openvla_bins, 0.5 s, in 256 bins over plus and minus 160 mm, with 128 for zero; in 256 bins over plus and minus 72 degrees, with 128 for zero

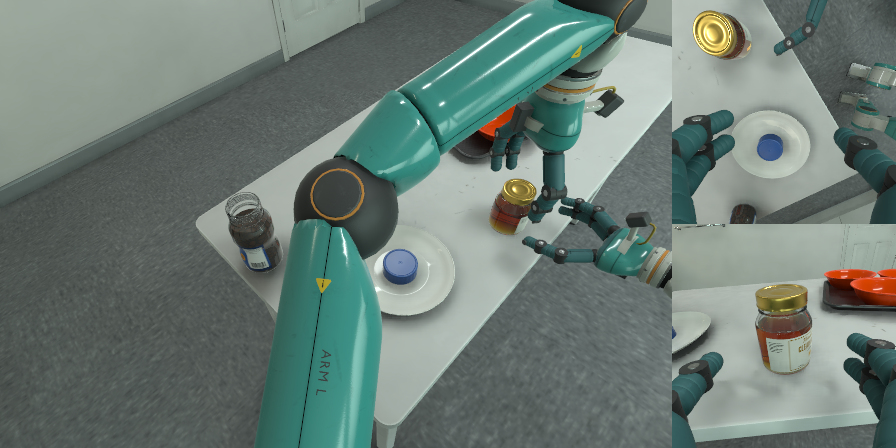R 393 1 672, -62 -41 67, 76 -53 37, 104, tips 0 -61 145, 12 61 147, -12 60 147. L 258 -55 517, 8 63 77, 12 76 -64, 85, tips 0 52 145, 12 -50 146, -12 -51 146. Camera 611, -9 -64 -77

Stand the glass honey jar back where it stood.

136 133 119 128 128 128 213 128 128 128 128 128 128 128 128 128 128 128 128 128 128 128 172 128 128 128 128 128 128 128 128 128
